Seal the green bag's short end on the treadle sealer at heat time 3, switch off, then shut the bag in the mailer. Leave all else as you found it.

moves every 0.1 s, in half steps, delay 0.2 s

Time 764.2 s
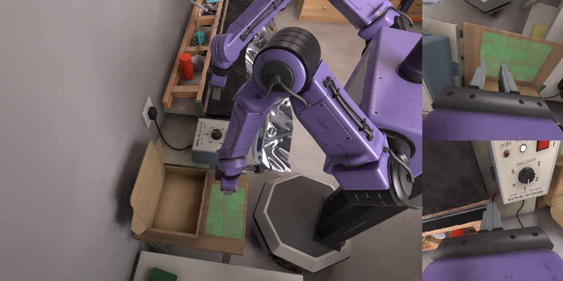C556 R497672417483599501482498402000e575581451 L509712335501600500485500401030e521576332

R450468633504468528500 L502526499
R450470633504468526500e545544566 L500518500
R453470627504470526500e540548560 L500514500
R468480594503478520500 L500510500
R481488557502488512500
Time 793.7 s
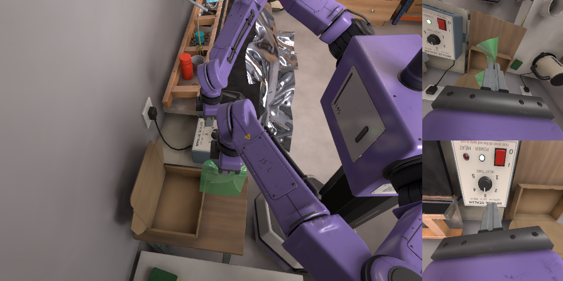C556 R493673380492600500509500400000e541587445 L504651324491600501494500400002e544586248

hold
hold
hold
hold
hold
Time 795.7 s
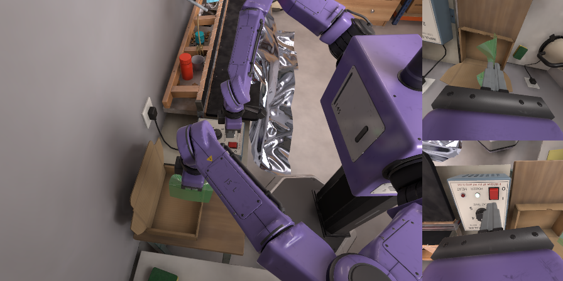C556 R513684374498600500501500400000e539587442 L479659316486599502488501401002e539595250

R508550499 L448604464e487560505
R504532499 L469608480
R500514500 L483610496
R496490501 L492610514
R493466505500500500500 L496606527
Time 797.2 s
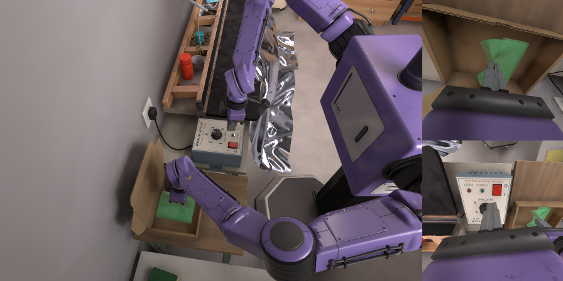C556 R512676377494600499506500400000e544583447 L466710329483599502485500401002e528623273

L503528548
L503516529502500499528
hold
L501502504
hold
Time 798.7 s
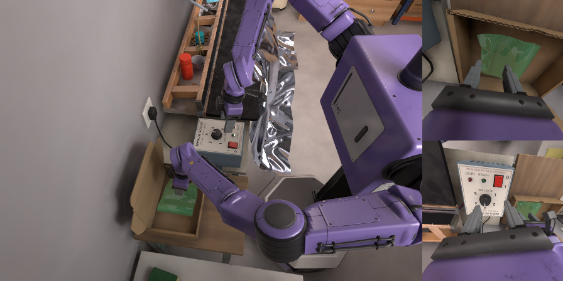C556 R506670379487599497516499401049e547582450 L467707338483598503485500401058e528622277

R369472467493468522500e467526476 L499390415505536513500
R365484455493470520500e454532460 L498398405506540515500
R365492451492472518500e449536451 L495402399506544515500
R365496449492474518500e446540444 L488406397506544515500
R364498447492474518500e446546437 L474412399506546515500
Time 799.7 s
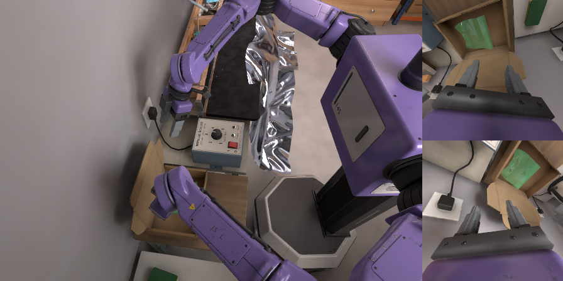C556 R459661367466591478553500415058e534595439 L461667307472594521441501419058e542609242

L428478442505530509500
L457488467
hold
hold
hold
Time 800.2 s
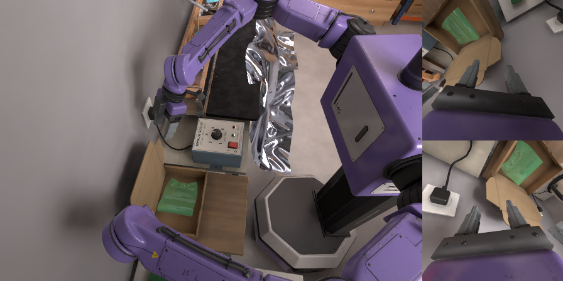C556 R456661366465591477555500416058e533596437 L445662293474591533423501436058e539611246

R500500500
hold
Le499484503
Le498464505
Le500450506
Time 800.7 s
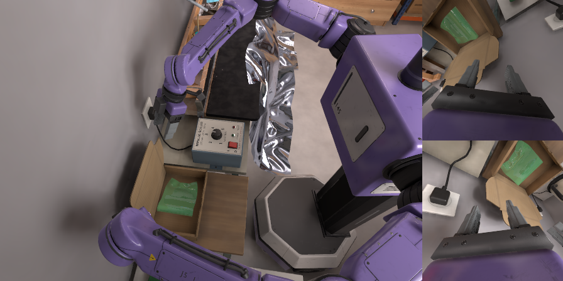C556 R456661366465591477555500416058e533596437 L445661292473591533423500437058e539612246

L500498500e500442511
Le498436518
Le500436522
Le499438526
Le499440530
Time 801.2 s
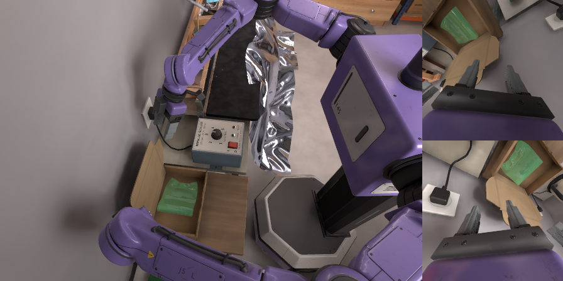C556 R456661366465591477555500416058e533596437 L445661293473591533423500437058e539603248

Le498444535
Le498446539
Le499450541
Le496452546
hold
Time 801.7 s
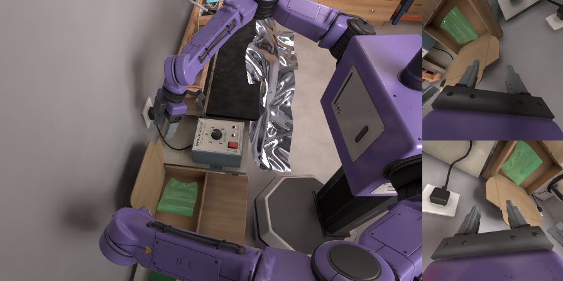C556 R456661366465591477555500416058e533596437 L445661292473591533423500437058e538591254

hold
hold
R500500500
hold
hold
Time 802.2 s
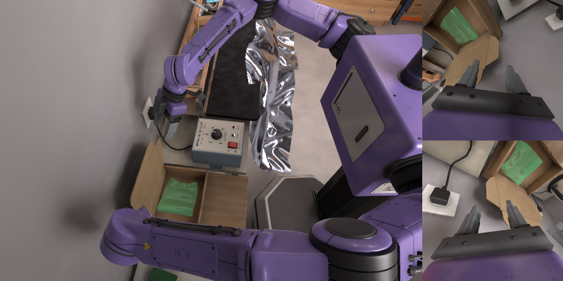C556 R456661366465591477555500416058e533596437 L445661292473591533423500437058e538585260

R492520495 L495520508
R483540489 L489540515
R477558485 L483560522
R474564482 L481566522
R474568482 L479568523
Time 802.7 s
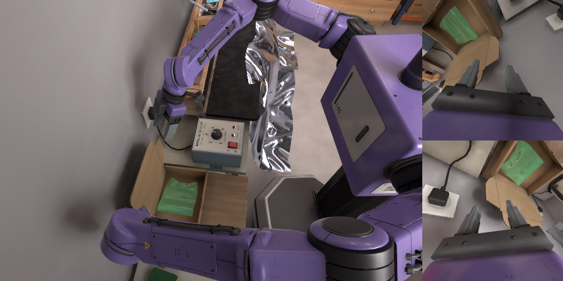C556 R455663365465591477555500416058e533597436 L444663293473591533423500436058e537587260

R476562483 L483562524
R486546486 L492546518
R498526488500498500494e493520488 L501528513500500500494
R506510489 L508510510
R512502491 L516504507500500500494
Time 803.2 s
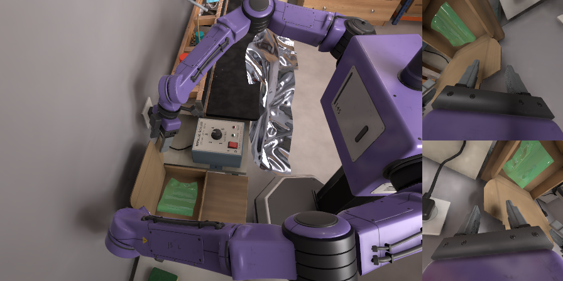C556 R450676362465591477555500416058e529604429 L441676298473591533423500437058e532596265

R514500491500500500494 L515500505
R514500491 L515500505500500500494
R513500489500500500494 L515498505
R512500491 L515498505500500500494
R510500492500500500494 L511500506
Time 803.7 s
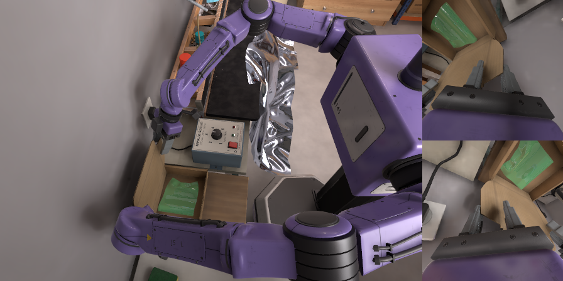C556 R452677360465591477555500417046e529604429 L443677299473591533423500436040e533594265

L507500506500500500494
R503500492498500501494
L501502504500500500494
R500500494498500501494
L500502506502500499494
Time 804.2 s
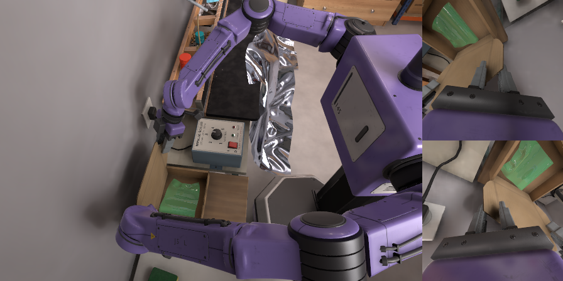C556 R454677360465591477555500417030e529603429 L445677299473591532423500436029e534592264

R500500494498500501494
L500504506502500499494
R500500494498500501494
L500506504500500500495
R498500494499500498495
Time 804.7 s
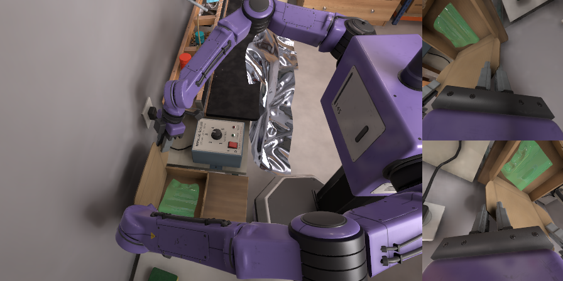C556 R454677360464591477555501416020e529603429 L445676299473591533423500437014e534592264

L499506503500500500497
R499500496500500500497
L500506500502500499497
R499500498500500500497
hold
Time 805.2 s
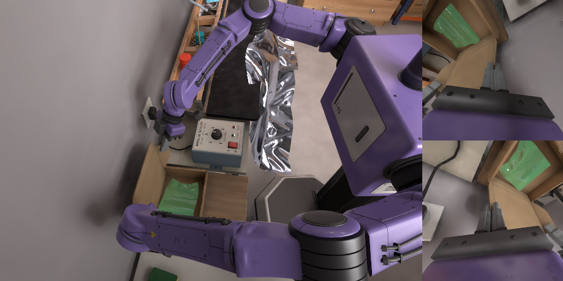C556 R454677359465591477555500417006e529603429 L445676300473591533423500437002e534592264

R498502501 L499506498500498500504
hold
R498502501500502500497
R504502499500508504500 L504508499503492503500
R511504496500522511500 L511508500504478509500
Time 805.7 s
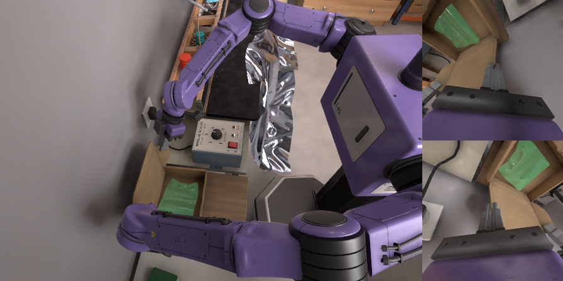C556 R454677359465591477556500417002e529603429 L445676300473591532423499437002e534592264

R519504493499534515504e503468490 L520510501506466515500
R524506491499542520500 L526512501507458519500
R528508489498544522500 L530514501510456522500
R529510487497544525500 L532516500511456524500
R529512487496542527500e499476464 L534518500513458523500
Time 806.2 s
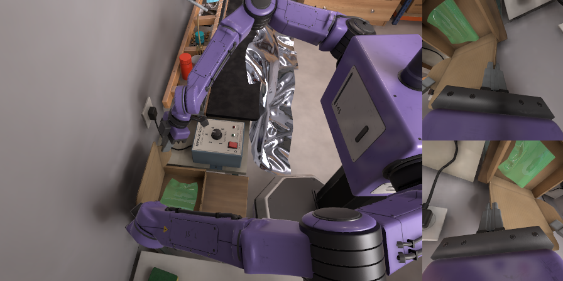C556 R456677358455588483543505410002e530598428 L447677300462588529432495427002e537585264

R529514487494540528500 L534520500514458525500
R529516487493538531500 L534520500516460524500
R531516486491538531500 L534522500516460524500
R531518486491536533500 L534524500518462525500e494496539
R531520486490534534500 L533528498520464529500e489510526
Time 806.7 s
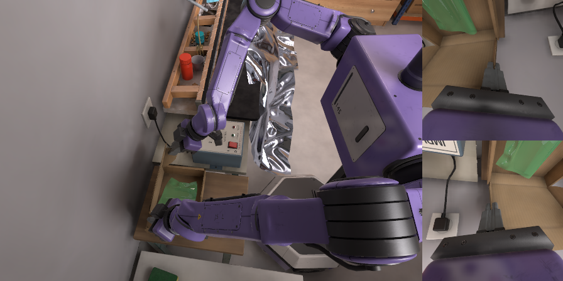C556 R462680356434575499511508401002e529593419 L454679301437574521460492409002e540574274

R531524486488532537500 L533530498522466528500e482522515
R531526486489530538500 L533532498522468530500
R530530489491526542500 L533536496521472533500
R531534490494520545500 L533540496518480536500
R531536490499510548500e491586459 L534544493516488541500
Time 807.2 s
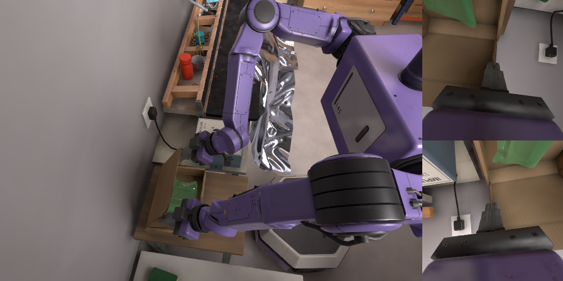C556 R468683354419558512486501401002e527598408 L460683301418556514483499401002e537577278

R532538488503504548500 L534546493510494543500
R531540492506498549500e498676535 L533548492506498545500
R530542495510496550500e513690544 L530548495503502546500
R526536501512494543500e521662539 L527542498500504539522
R518524502e519598523 L517530500499504526500
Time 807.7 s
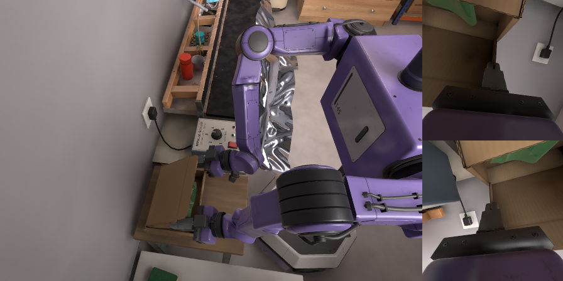C556 R474691352406530517482496402002e526622406 L466690299405528512488504401002e529594283

L511516500
hold
R503502501501500502500
hold
L516496498
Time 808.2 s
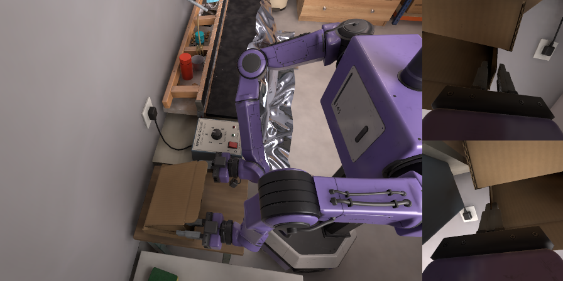C556 R477694352402514515484499401002e529634409 L469695299402514514486502401024e527603287

L545490494
L571486490
L587484488
L584482491492500501532
L569482495476504505500
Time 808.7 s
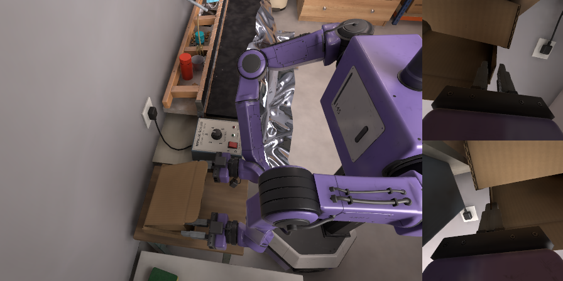C556 R477695352402514516484499401002e529635409 L474694298402514514486502401024e528602288

L552482501462506506500
L541484506453508507500e507492551
L533486509449508507500e505490530
L527486513447508507500e504490516
L519486516448508509500e502490506
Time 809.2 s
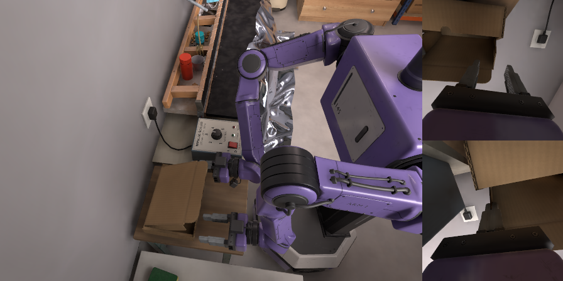C556 R477695352402514516484499401002e529635409 L488690298402514515483482403056e529599297

L514486520448508509500e503490501
L509486522450508509500e502488495
L507486523449506507500e504484499
L505486524449506507500e503484497
L503484525447506507500e505482509
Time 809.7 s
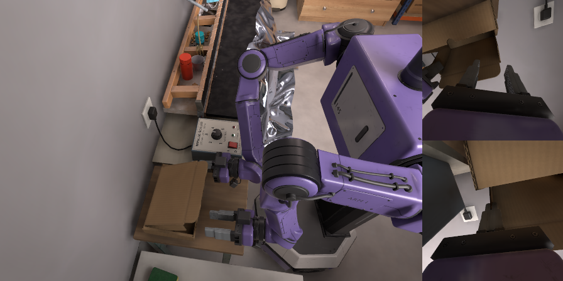C556 R477695352402514516484499401002e529635409 L492687301402514515480449416056e529597298

L503486525447508507500e505486509
L503486525447508507500e505484509
L504486526447508507500e504486500
L501486525447508507500e504484499
L503486525450508509500e505486507
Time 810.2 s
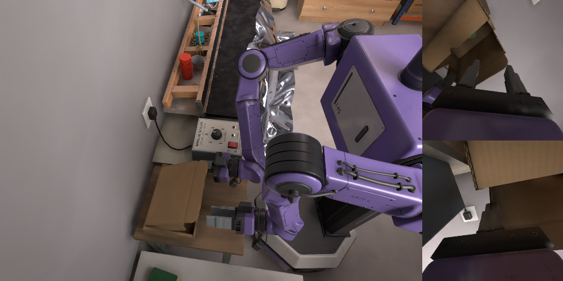C556 R477695352402514516484499401002e529635409 L492685305402514515480425438056e530595299

L503486525450508509500e504488505
L503486525450508509500e505486507
L503486525447506507500e504486499
L503486525447506507500e505486502
L504486526447508507500e506486510
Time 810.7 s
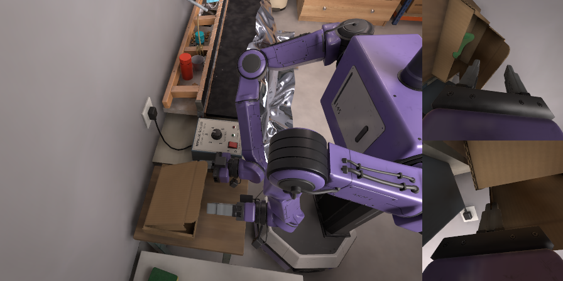C556 R477695352402514516484499401002e529635409 L493682310402514515482407468056e531592299

L502488521457506506500e505488509
L501492515472504504500e503492503
Le501496502
L501498502
hold
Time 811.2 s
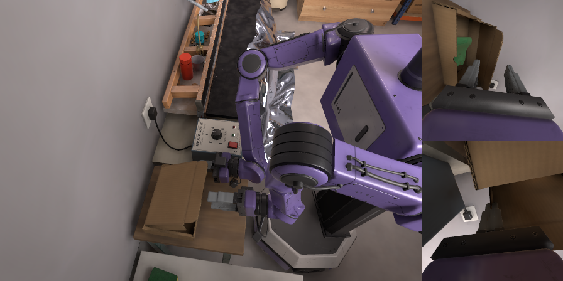C556 R477695352402514516484499401002e529635409 L493680315402514515486401500056e532590300

hold
hold
L475502503500502500500
L453506505
L433508509
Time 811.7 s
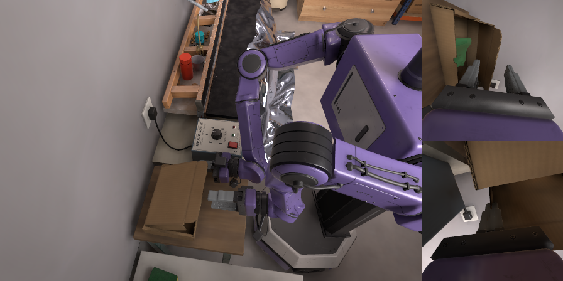C556 R477695352402514516484499401002e529635409 L493679315402514514486401502056e532589300

L426508509500502500500e492506462
L424508510
L426508509
L446506506
hold
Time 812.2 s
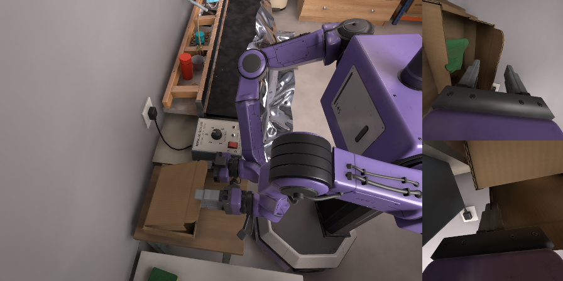C556 R477695352402514516484499401002e529635409 L482681317402514516487401502056e531590295

hold
R500500500500500500522 L496500501500502500494
hold
R500500500 L500500500500500500494
L500500500
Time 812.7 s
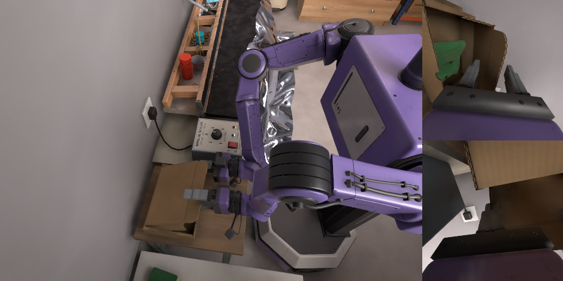C556 R477695352402514516484499401017e529635409 L475682317402514516486401502050e530592293

L500500500500500500494
hold
L500500500500500500494
hold
L500500500500500500494
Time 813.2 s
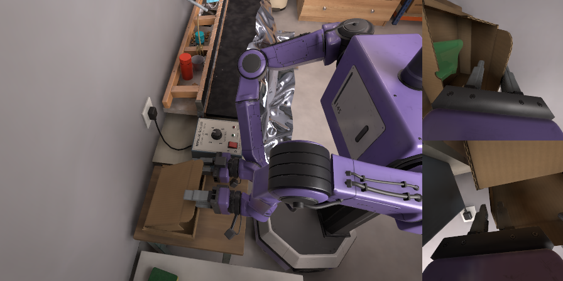C556 R477695352402514516484499401024e529635409 L475682317402514516487401502038e530592293

hold
L500500500500500500497
hold
R504500500
R530496495e506520515
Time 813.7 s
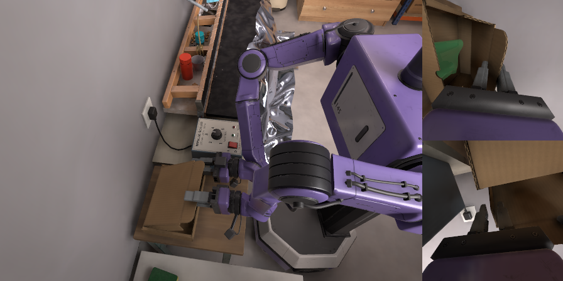C556 R477695352402514516484499401024e529635409 L475682317402514516487401502024e530591293

R558490490e514540525
R583484487e522560530
R586478490499500498500e524558536
R562464511499494487500e508510555
R528446534499490475500
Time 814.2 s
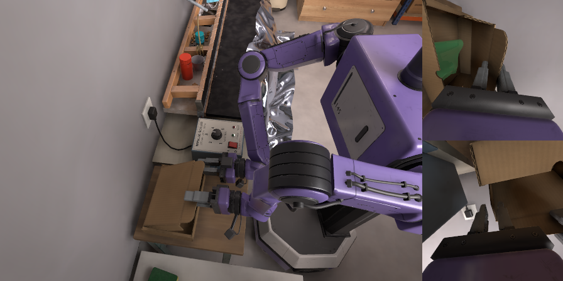C556 R484694351402515515484499401024e530639412 L475682317402514516487401502024e531591293

R496434546499484464500
R479432547499482458500
R464434535500478455500
R452440525499476453494
R439450515502474454500
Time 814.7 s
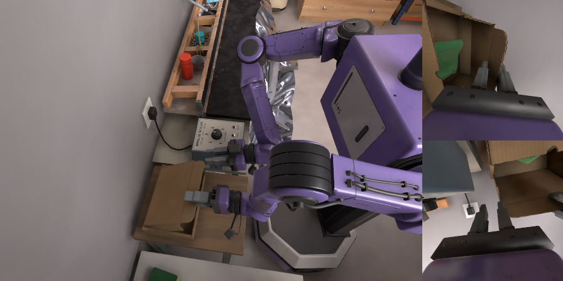C556 R489683357406534507492500400024e529625429 L475682317402514516487401502024e530591293

R426464507501474457500e521410560
R408488499503472458494e517442538
R391512495502470461500
R379536491503468464496
R373550489505470468500
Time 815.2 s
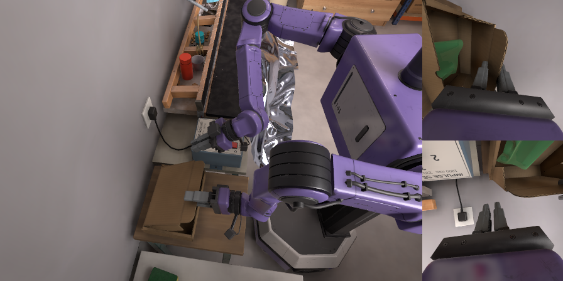C556 R478676359418558495507502400012e531609438 L475681317402514516487401502024e530591293

R377560487506472470497
R383568485504474473500e476530432
R397578484502478478500e476548428
R413590480502484484500e480568420
R432598479502490489500e486578418
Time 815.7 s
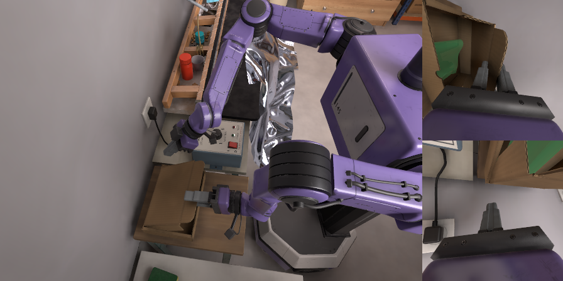C556 R452687357438576483528501404000e528611429 L475682317402514516487401502024e531591293

R450602476
R472590478502498495500
R491574482
R501548487
hold
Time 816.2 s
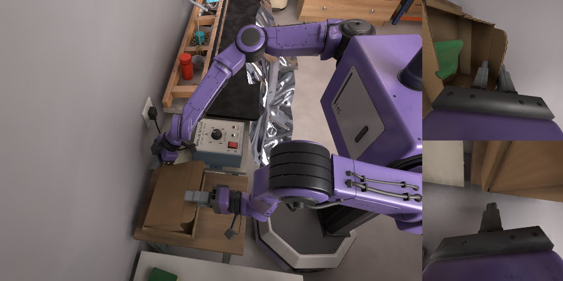C556 R440703354444580480534500406000e526622417 L475682317402514516486401502024e531591293

hold
hold
hold
hold
L500504500502500512494
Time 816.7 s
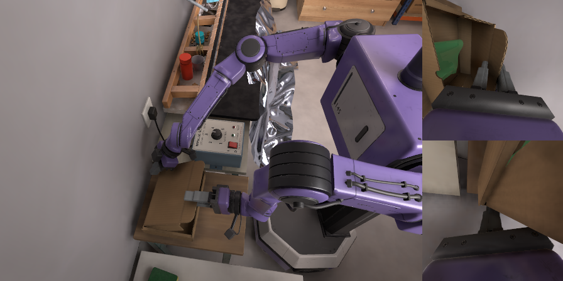C556 R440709352444581480534500406000e527626413 L475682317402514516487401502024e531591293

L502508499504502526500
L502512499506502538500e489576556
L502512499508502542494e490590553
L501512502508500544500e493592537
L501510502509500546495e496596534
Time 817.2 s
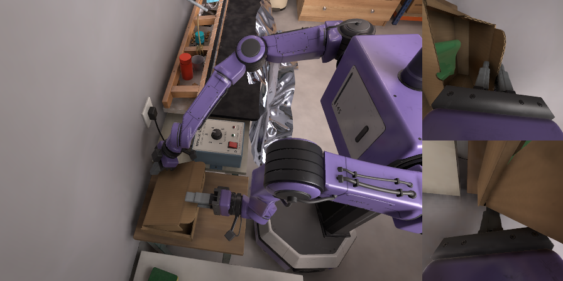C556 R440709352444581480534500406000e527626413 L475682317402504517496400501019e530597298

Re501504502 L501512502507500547500e500600528
L498510501508500544497e505592524
L501510502506500532500e506570517
L501506502503500520497e506544515
hold
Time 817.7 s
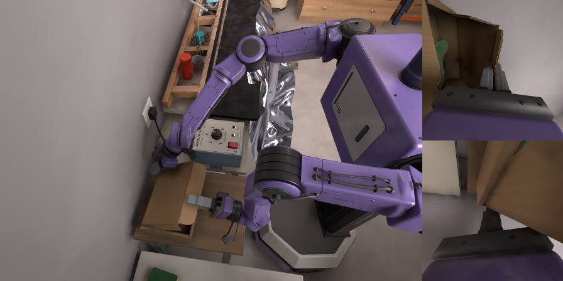C556 R440709352444581481534501406000e527626413 L476684317405474517526403496008e529615304

hold
hold
hold
hold
hold
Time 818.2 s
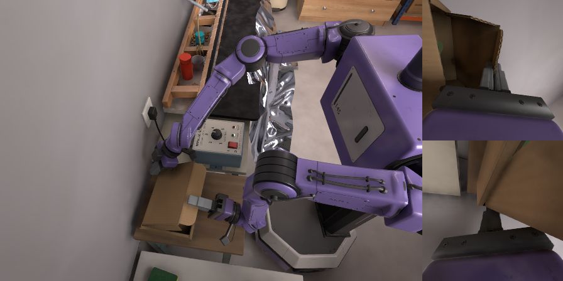C556 R440709352444581480534500406000e527626413 L476685317407466516533406494007e530620306

hold
L498498501499500498504
L498496501496500484500
L498494501495500470539
L500492500492500458500
